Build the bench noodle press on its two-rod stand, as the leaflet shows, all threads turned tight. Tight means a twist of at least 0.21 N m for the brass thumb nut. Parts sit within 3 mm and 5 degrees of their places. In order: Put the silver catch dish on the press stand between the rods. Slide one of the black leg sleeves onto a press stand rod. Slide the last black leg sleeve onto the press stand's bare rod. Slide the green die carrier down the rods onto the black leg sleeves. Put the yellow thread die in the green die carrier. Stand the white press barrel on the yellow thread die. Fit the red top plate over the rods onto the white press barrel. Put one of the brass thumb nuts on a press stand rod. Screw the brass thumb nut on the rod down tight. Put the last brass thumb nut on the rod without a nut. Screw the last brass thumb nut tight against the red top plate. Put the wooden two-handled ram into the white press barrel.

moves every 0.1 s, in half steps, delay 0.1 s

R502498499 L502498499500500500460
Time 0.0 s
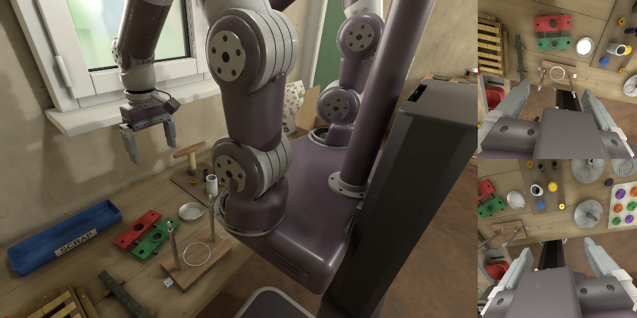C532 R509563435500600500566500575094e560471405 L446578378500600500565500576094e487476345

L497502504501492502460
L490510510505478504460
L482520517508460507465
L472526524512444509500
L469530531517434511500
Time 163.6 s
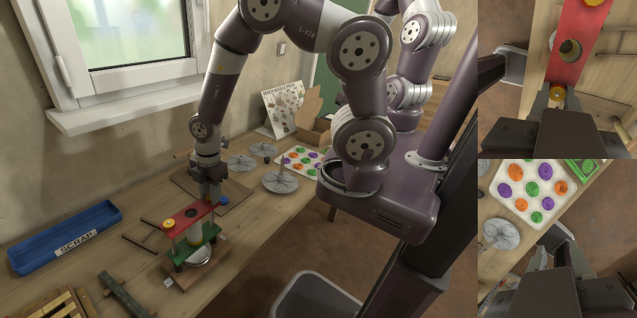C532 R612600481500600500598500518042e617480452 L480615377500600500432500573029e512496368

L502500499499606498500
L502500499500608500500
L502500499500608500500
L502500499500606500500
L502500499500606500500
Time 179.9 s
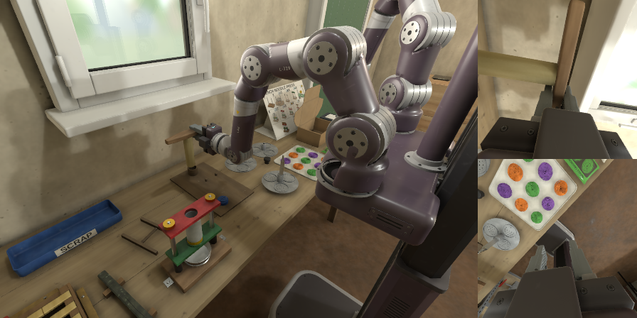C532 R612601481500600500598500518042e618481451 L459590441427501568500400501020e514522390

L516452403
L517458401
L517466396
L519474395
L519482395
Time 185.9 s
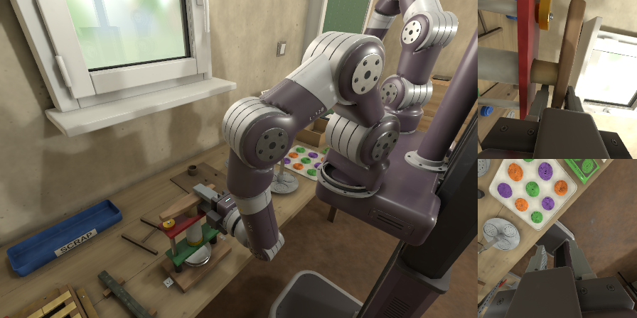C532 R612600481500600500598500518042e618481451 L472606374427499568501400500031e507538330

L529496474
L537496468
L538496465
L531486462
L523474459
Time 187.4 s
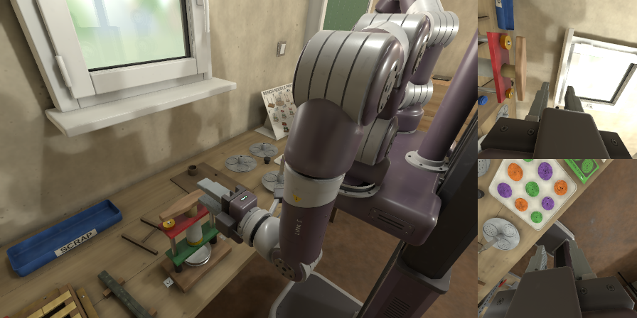C532 R612600481500600500598500518042e618481451 L480582349427499568501400499031e527515314

hold
hold
hold
hold
hold
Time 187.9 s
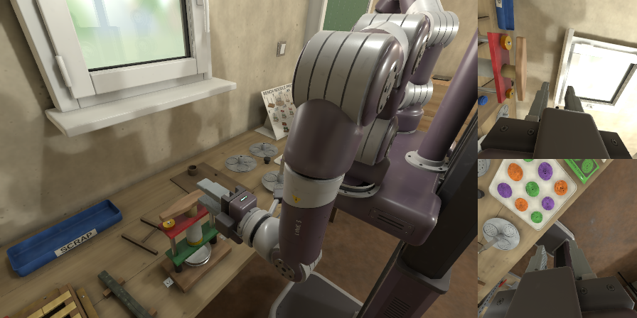C532 R612600481500600500598500518042e618481451 L480583349427499568501400500031e527515314

L501498502
hold
hold
hold
hold
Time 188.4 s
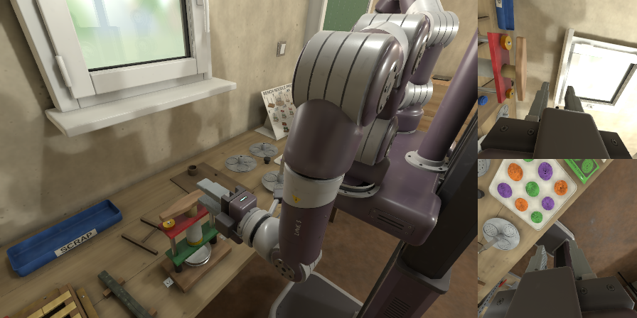C532 R612600481500600500598500518042e618481451 L480583349427499568501400500031e527515314

done
